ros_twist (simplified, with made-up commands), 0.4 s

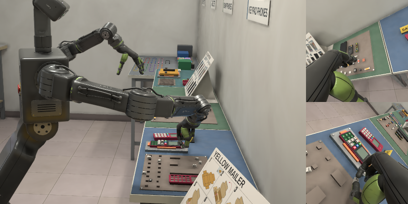R 532 -188 927, -1 -1 -100, 2 100 -1, 3, tips 18 34 106, 18 58 108, 7 45 65, -10 42 58, -22 41 52. L 448 305 1144, 0 0 -100, -100 0 0, 96, tips 15 12 123, 21 -106 124, 4 -106 125, -13 -107 122, -28 -104 102. Base. Camera -83 -1639 1505, 31 92 -24, 95 -31 3

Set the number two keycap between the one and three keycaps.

right_twist: {linear: {x: -0.067, y: 0.232, z: -0.001}, angular: {x: 0.01, y: -0.01, z: -0.71}}
right_gripper: {position: 0.000}
right_thumb: {thumb_x: 0.000, thumb_y: 0.000, thumb_z: 0.000}
right_index: {index_x: 0.000, index_y: 0.000, index_z: 0.000}
right_middle: {middle_x: 0.000, middle_y: 0.000, middle_z: 0.000}
right_ring: {ring_x: 0.000, ring_y: 0.000, ring_z: 0.000}
right_little: {little_x: 0.000, little_y: 0.000, little_z: 0.000}
left_twist: {linear: {x: 0.000, y: 0.001, z: 0.000}, angular: {x: 0.00, y: 0.00, z: 0.00}}
left_gripper: {position: 0.096}
left_thumb: {thumb_x: 0.000, thumb_y: 0.000, thumb_z: 0.000}
left_index: {index_x: 0.000, index_y: 0.000, index_z: 0.000}
left_middle: {middle_x: 0.000, middle_y: 0.000, middle_z: 0.000}
left_ring: {ring_x: 0.000, ring_y: 0.000, ring_z: 0.000}
left_little: {little_x: 0.000, little_y: 0.000, little_z: 0.000}
cmd_vel: {linear: {x: 0.000, y: 0.000}, angular: {z: 0.000}}
